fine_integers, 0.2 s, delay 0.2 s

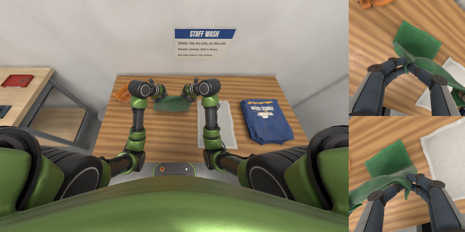R 526 -87 1059, 29 0 -96, -33 -94 -10, 0, tips 0 -6 142, 12 7 145, -12 6 144. L 526 87 1059, 29 0 -96, 41 -90 12, 0, tips 0 8 142, 12 -9 145, -12 -9 145. Base. Head 0 63. Camera 97 0 1663, 45 0 -89, 0 -100 0
52640,-8749,105856,-30148,5287,-4420,0,0,-573,14161,1152,701,14451,-1151,650,14442,52577,8714,105868,29717,6749,4408,0,0,774,14192,1151,-872,14450,-1152,-858,14486,0,0,0,-16,10994

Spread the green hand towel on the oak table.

47521,-8821,101405,-30499,5341,-2890,0,0,1016,13268,1151,-715,13766,-1151,-604,13763,47520,8732,101397,30111,6906,2889,55,0,-920,13281,1151,522,13771,-1152,547,13836,9,-20,-3,-21,10995
